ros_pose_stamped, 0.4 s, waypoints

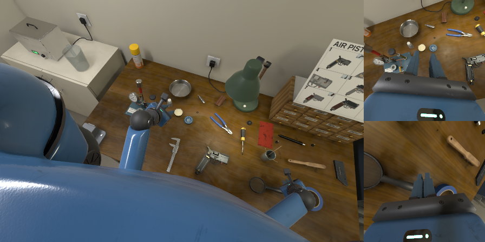R 385 -436 54, 45 -15 -88, 63 -64 43, 7. L 435 227 296, 69 -8 -72, -37 -89 -25, 29. Base. Head 22 63. Camera 89 23 962, 42 17 -89, 37 -93 0
right_pose: {position: {x: 0.3848, y: -0.4356, z: 0.0544}, orientation: {x: 0.888, y: 0.390, z: 0.182, w: 0.163}}
right_gripper: {position: 0.0066}
left_pose: {position: {x: 0.4349, y: 0.2268, z: 0.2956}, orientation: {x: -0.898, y: 0.226, z: -0.374, w: 0.047}}
left_gripper: {position: 0.0285}
base: {forward: 0.0000, left: 0.0000, turn_left: 0.000}
head: {pan: 0.375, tilt: 1.098}

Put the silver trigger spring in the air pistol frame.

right_pose: {position: {x: 0.3643, y: -0.4301, z: 0.0717}, orientation: {x: 0.733, y: 0.655, z: 0.047, w: 0.177}}
right_gripper: {position: 0.0000}
left_pose: {position: {x: 0.4348, y: 0.2270, z: 0.2955}, orientation: {x: -0.898, y: 0.226, z: -0.374, w: 0.047}}
base: {forward: 0.0000, left: -0.0002, turn_left: 0.000}
head: {pan: 0.374, tilt: 1.098}
